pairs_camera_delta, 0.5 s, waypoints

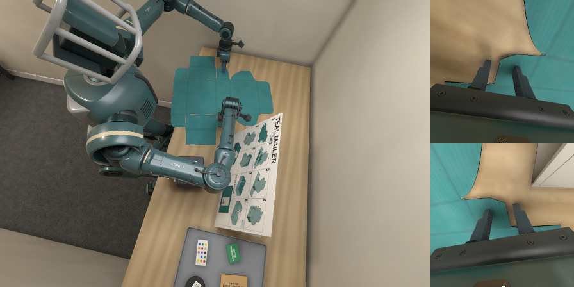R 51 -92 979, -5 27 96, 0 96 -27, 40. L 46 -426 1126, -5 52 85, 2 86 -52, 40. Base. Camera 1655, 4 -40 -92

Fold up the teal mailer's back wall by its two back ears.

R: position x=+1 y=-17 z=+0 rotation rx=+2.3 ry=-0.1 rz=+0.1 | L: position x=+1 y=+12 z=-13 rotation rx=-2.3 ry=+0.1 rz=-0.2 | base forward=+0 left=+0 turn_left=+0.0
